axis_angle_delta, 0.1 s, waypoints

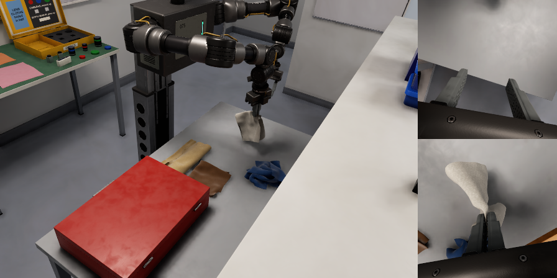R 504 19 180, -2 9 -100, 29 95 8, 4. L 428 250 169, 2 -28 -96, -98 -18 3, 61. Base. Camera 1027 -1113 941, -45 66 -60, 80 60 7

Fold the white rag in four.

right position: 0.1 -0.2 0.2; rotation: 0.22 0.11 -0.97 4.3; gripper: 0.1
left position: 0.5 -0.3 0.3; rotation: -0.97 -0.16 -0.19 2.2; gripper: 6.1
base: 0.0 0.0 0.0
